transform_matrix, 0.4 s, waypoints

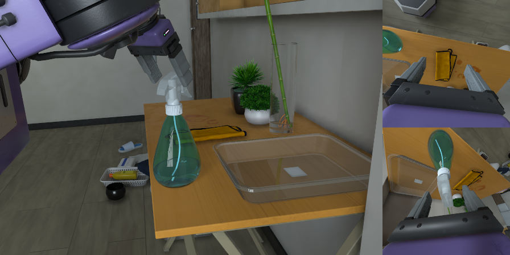R 433 136 242, 38 36 -85, -68 73 0, 76. L 405 426 256, 0 0 -100, 0 100 0, 94. Camera 373 -576 353, 13 94 -30, 99 -15 -4
right matrix: -0.625 -0.680 0.383 0.433 -0.577 0.733 0.360 0.136 -0.525 0.004 -0.851 0.242; gripper: 0.076
left matrix: -1.000 0.001 0.000 0.405 0.001 1.000 0.000 0.426 0.000 0.000 -1.000 0.256; gripper: 0.094

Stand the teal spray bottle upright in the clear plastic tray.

right matrix: -0.622 -0.680 0.387 0.444 -0.577 0.733 0.360 0.146 -0.529 0.001 -0.849 0.214
left matrix: -1.000 0.000 0.001 0.404 0.000 1.000 0.000 0.426 -0.001 0.000 -1.000 0.256
